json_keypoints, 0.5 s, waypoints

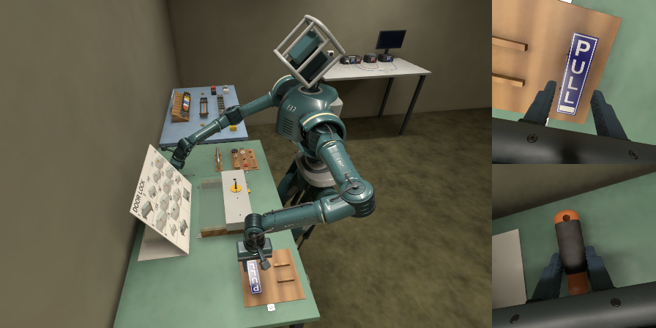R 710 -117 18, 56 5 -82, 0 -100 -6, 31. L 345 506 68, 0 -1 -100, 100 1 0, 47. Base. Camera 429 1019 887, -10 -80 -59, -99 13 -1
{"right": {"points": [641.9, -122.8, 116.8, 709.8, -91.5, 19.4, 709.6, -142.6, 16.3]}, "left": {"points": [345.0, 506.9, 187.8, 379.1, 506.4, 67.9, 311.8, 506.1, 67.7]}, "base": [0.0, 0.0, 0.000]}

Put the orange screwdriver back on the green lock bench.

{"right": {"points": [641.1, -122.4, 115.9, 709.4, -81.3, 19.6, 709.4, -151.4, 15.3]}, "left": {"points": [345.2, 507.4, 188.0, 379.0, 506.6, 68.0, 311.8, 505.9, 67.9]}, "base": [-0.2, 0.3, 0.000]}
